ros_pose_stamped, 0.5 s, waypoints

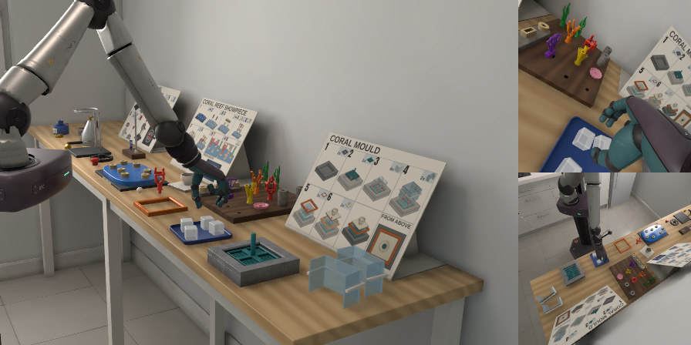R 450 335 82, 0 0 -100, 85 52 0, 42, tips 15 18 124, 24 76 125, 6 76 125, -10 40 66, -21 39 60. Base. Camera 754 -1174 573, -11 96 -25, 99 12 3
pose: {position: {x: 0.4496, y: 0.3353, z: 0.0824}, orientation: {x: 0.487, y: 0.873, z: -0.002, w: 0.000}}
gripper: {position: 0.0425}
thumb: {thumb_x: 0.0149, thumb_y: 0.0183, thumb_z: 0.1240}
index: {index_x: 0.0241, index_y: 0.0757, index_z: 0.1254}
middle: {middle_x: 0.0059, middle_y: 0.0759, middle_z: 0.1249}
ring: {ring_x: -0.0099, ring_y: 0.0401, ring_z: 0.0663}
little: {little_x: -0.0214, little_y: 0.0387, little_z: 0.0597}
base: {forward: 0.0000, left: 0.0000, turn_left: 0.000}

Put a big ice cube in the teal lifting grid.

pose: {position: {x: 0.4448, y: 0.3434, z: 0.0403}, orientation: {x: 0.485, y: 0.874, z: -0.001, w: 0.001}}
gripper: {position: 0.0433}
thumb: {thumb_x: 0.0150, thumb_y: 0.0177, thumb_z: 0.1240}
index: {index_x: 0.0241, index_y: 0.0761, index_z: 0.1254}
middle: {middle_x: 0.0059, middle_y: 0.0762, middle_z: 0.1249}
ring: {ring_x: -0.0099, ring_y: 0.0400, ring_z: 0.0662}
little: {little_x: -0.0212, little_y: 0.0387, little_z: 0.0598}
